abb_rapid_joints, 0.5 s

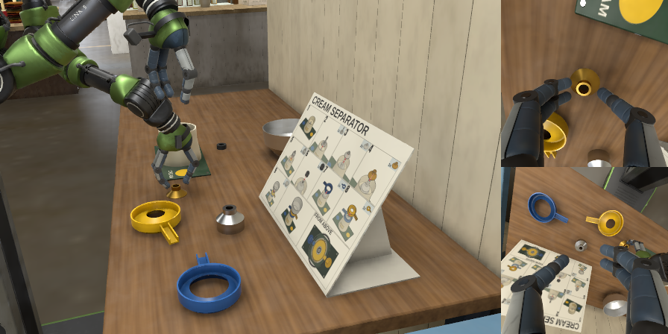R joints 6 -12 139 -33 -100 -137, 370 -311 332, 0 0 -100, -46 89 0, 45, tips 0 -32 146, 12 31 147, -12 30 146. L joints -49 3 74 -34 -60 -111, 385 -64 41, -7 0 -100, 99 11 -7, 37, tips 0 28 145, 12 -27 146, -12 -27 146. Torso joints 814. Base. Camera 245 -1206 545, 27 88 -39, 95 -31 -4
T_ROB_R: MoveAbsJ [6.1,-11.9,138.6,-32.8,-100.0,-137.4], vmax, fine, tool0;
T_ROB_R: g_MoveTo 45.3;
T_ROB_R: Set_thumb [0.0,-31.8,145.7];
T_ROB_R: Set_index [11.5,30.8,146.6];
T_ROB_R: Set_middle [-11.5,30.5,146.3];
T_ROB_L: MoveAbsJ [-49.4,3.2,73.6,-34.3,-59.5,-111.2], vmax, fine, tool0;
T_ROB_L: g_MoveTo 37.3;
T_ROB_L: Set_thumb [0.0,27.7,145.4];
T_ROB_L: Set_index [11.5,-26.7,146.5];
T_ROB_L: Set_middle [-11.5,-26.7,146.5];
Set_torso [814.3];
Set_base [0.0,0.0,0.0];

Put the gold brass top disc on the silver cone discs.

T_ROB_R: g_MoveTo 45.0;
T_ROB_R: Set_thumb [0.0,-31.6,145.6];
T_ROB_R: Set_index [11.5,30.9,146.5];
T_ROB_R: Set_middle [-11.5,30.6,146.2];
T_ROB_L: MoveAbsJ [-49.6,4.2,69.9,-35.3,-57.4,-109.4], vmax, fine, tool0;
T_ROB_L: g_MoveTo 19.8;
T_ROB_L: Set_thumb [0.0,18.3,145.3];
T_ROB_L: Set_index [11.5,-17.6,146.5];
T_ROB_L: Set_middle [-11.5,-17.6,146.5];
Set_base [-0.1,-0.1,0.0];
